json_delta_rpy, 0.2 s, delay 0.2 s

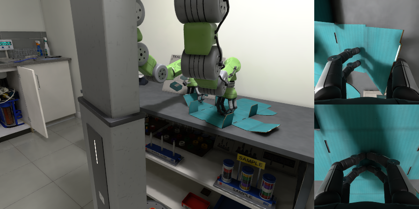R 537 -14 14, 1 0 -100, 3 100 0, 1, tips 19 -10 143, 18 8 143, -18 8 144, -18 -9 144. L 544 203 23, 0 -23 -97, 3 97 -23, 30, tips 19 23 146, 18 -23 147, -18 -22 146, -18 25 147. Base. Camera -358 -582 421, 57 75 -34, 80 -61 0

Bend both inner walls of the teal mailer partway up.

{"right": {"position": {"x": 0.0, "y": 0.3, "z": 0.0}, "grip": 0.11}, "left": {"position": {"x": 0.6, "y": -7.3, "z": 18.1}, "grip": 0.12, "thumb": {"thumb_x": 0.0, "thumb_y": -7.1, "thumb_z": -1.6}, "index": {"index_x": 0.0, "index_y": 11.0, "index_z": -2.9}, "middle": {"middle_x": 0.0, "middle_y": 10.1, "middle_z": -2.9}, "ring": {"ring_x": 0.0, "ring_y": -8.4, "ring_z": -2.5}}}
